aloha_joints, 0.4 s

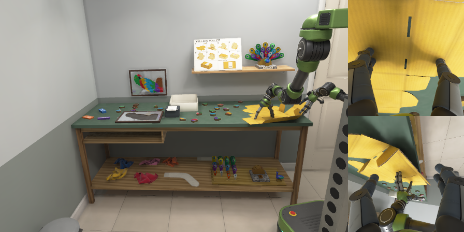R joints -25 -19 129 -29 -56 -112, 457 -73 120, 42 37 -83, -84 50 -21, 120, tips 0 -69 146, 12 68 147, -12 68 147. L joints -17 29 62 -39 -100 -76, 619 126 16, 4 -1 -100, 0 100 -1, 126, tips 0 75 145, 12 -74 147, -12 -73 146. Torso joints 636. Base. Camera -1052 1170 703, 93 -17 -33, -20 -98 -4
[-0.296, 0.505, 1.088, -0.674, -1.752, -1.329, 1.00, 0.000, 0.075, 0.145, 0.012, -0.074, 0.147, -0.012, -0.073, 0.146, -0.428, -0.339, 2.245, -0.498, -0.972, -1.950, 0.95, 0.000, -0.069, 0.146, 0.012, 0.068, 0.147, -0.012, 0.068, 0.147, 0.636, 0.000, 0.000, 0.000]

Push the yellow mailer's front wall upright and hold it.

[-0.296, 0.499, 1.054, -0.666, -1.715, -1.321, 0.93, 0.000, 0.053, 0.152, 0.012, -0.044, 0.153, -0.012, -0.072, 0.147, -0.459, -0.311, 2.000, -0.748, -0.504, -1.818, 0.95, 0.000, -0.070, 0.146, 0.012, 0.067, 0.147, -0.012, 0.067, 0.147, 0.635, 0.000, 0.000, 0.000]
